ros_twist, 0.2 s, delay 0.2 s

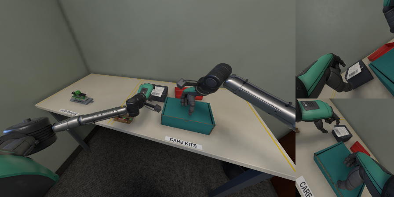R 543 -25 943, -12 -2 -99, 91 41 -12, 55, tips 15 10 124, 21 82 125, 4 78 125, -12 84 122, -27 84 109. L 627 175 938, 70 -4 -71, -71 2 -70, 39, tips 15 -7 125, 15 -79 125, 6 -44 75, -10 -41 66, -22 -39 60. Base. Head 19 30. Camera 151 29 1289, 74 28 -62, 32 -95 -5

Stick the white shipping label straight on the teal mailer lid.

right_twist: {linear: {x: 0.089, y: -0.001, z: 0.026}, angular: {x: 0.07, y: -0.11, z: 1.13}}
right_gripper: {position: 0.028}
right_thumb: {thumb_x: 0.000, thumb_y: 0.026, thumb_z: 0.000}
right_index: {index_x: 0.000, index_y: -0.001, index_z: 0.000}
right_middle: {middle_x: 0.001, middle_y: 0.001, middle_z: -0.001}
right_ring: {ring_x: 0.000, ring_y: -0.002, ring_z: 0.000}
right_little: {little_x: -0.001, little_y: -0.001, little_z: -0.001}
left_twist: {linear: {x: 0.000, y: 0.000, z: 0.000}, angular: {x: 0.00, y: 0.00, z: 0.00}}
left_gripper: {position: 0.021}
left_thumb: {thumb_x: 0.000, thumb_y: -0.025, thumb_z: 0.000}
left_index: {index_x: 0.000, index_y: 0.018, index_z: 0.000}
left_middle: {middle_x: 0.000, middle_y: 0.000, middle_z: 0.000}
left_ring: {ring_x: 0.000, ring_y: 0.000, ring_z: 0.000}
left_little: {little_x: 0.000, little_y: 0.000, little_z: 0.000}
cmd_vel: {linear: {x: 0.000, y: 0.000}, angular: {z: 0.00}}
head: {pan: 0.00, tilt: 0.00}
